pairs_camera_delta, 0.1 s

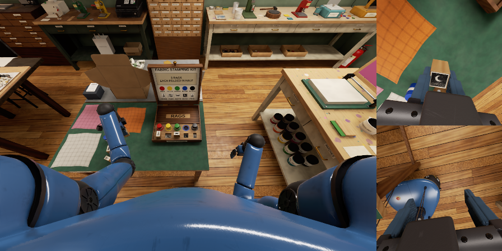R 331 195 804, 0 53 85, 100 0 0, 94. L -426 38 837, 0 53 85, 47 75 -47, 33. Base. Head 0 58. Camera 1657, 0 -53 -85

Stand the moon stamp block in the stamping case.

R: position x=+0 y=+0 z=+0 | L: position x=+47 y=-2 z=+1 rotation rx=+0.0 ry=-3.0 rz=-5.8 grip=-6 | base forward=+0 left=+0 turn_left=+0.0 | head pan=+0.2 tilt=+0.0
